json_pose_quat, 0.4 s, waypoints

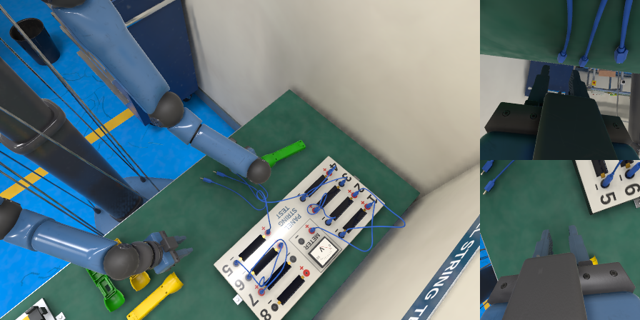R 429 -5 122, 20 51 -84, 93 -37 0, 30. L 336 353 44, -69 28 -67, -38 -93 0, 34. Base. Camera 655 -33 1011, -26 35 -90, 82 58 -1
{"right": {"position": [0.429, -0.005, 0.122], "rotation": [0.160, -0.794, -0.537, -0.234], "gripper": 0.030}, "left": {"position": [0.336, 0.353, 0.044], "rotation": [0.079, -0.896, 0.177, 0.400], "gripper": 0.034}, "base": [0.000, 0.000, 0.000]}

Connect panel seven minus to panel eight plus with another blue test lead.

{"left": {"position": [0.335, 0.353, 0.018], "gripper": 0.027}}
